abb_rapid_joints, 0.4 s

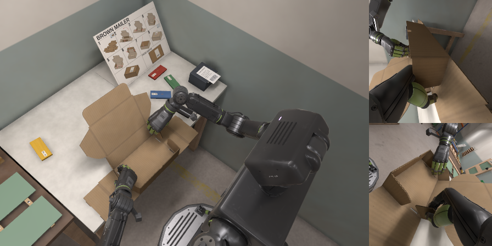R joints 30 24 -23 95 61 -85 -65, 490 -131 867, 24 -1 -97, 2 100 -1, 0, tips 16 39 123, 19 52 125, 6 51 125, -12 51 121, -27 49 109. L joints 50 53 -86 109 28 -23 -21, 471 127 822, 67 2 -74, -2 100 2, 26, tips 14 -27 124, 21 -70 127, 4 -66 126, -12 -67 122, -27 -69 109. Torso joints 450. Base. Camera 123 365 1883, 24 -50 -83, -80 -59 13
T_ROB_R: MoveAbsJ [29.7,23.8,-22.9,94.8,61.1,-84.6,-64.5], vmax, fine, tool0;
T_ROB_R: g_MoveTo 0.0;
T_ROB_R: Set_thumb [15.7,39.5,123.2];
T_ROB_R: Set_index [19.4,51.7,124.6];
T_ROB_R: Set_middle [5.6,51.5,125.4];
T_ROB_R: Set_ring [-12.1,51.2,121.4];
T_ROB_R: Set_little [-27.2,49.1,109.2];
T_ROB_L: MoveAbsJ [50.3,52.6,-86.0,109.3,27.9,-23.4,-20.9], vmax, fine, tool0;
T_ROB_L: g_MoveTo 26.0;
T_ROB_L: Set_thumb [14.5,-27.0,124.4];
T_ROB_L: Set_index [20.9,-69.9,126.7];
T_ROB_L: Set_middle [4.1,-66.0,125.6];
T_ROB_L: Set_ring [-12.4,-67.0,122.0];
T_ROB_L: Set_little [-27.4,-68.7,109.4];
Set_torso [450.4];
Set_base [0.0,0.0,0.0];

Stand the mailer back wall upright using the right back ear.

T_ROB_R: MoveAbsJ [17.0,27.3,-21.4,107.4,53.9,-70.5,-70.2], vmax, fine, tool0;
T_ROB_R: Set_thumb [19.2,65.2,111.0];
T_ROB_R: Set_index [19.4,36.5,117.5];
T_ROB_R: Set_middle [5.2,41.9,120.5];
T_ROB_R: Set_ring [-11.5,47.8,119.7];
T_ROB_R: Set_little [-27.9,49.8,109.1];
T_ROB_L: MoveAbsJ [49.9,52.1,-86.2,108.5,27.4,-23.5,-21.0], vmax, fine, tool0;
T_ROB_L: g_MoveTo 27.6;
T_ROB_L: Set_thumb [14.7,-26.9,124.4];
T_ROB_L: Set_index [23.0,-71.8,126.5];
T_ROB_L: Set_middle [4.1,-66.1,125.6];
T_ROB_L: Set_ring [-12.4,-67.1,122.0];
T_ROB_L: Set_little [-27.4,-68.8,109.4];
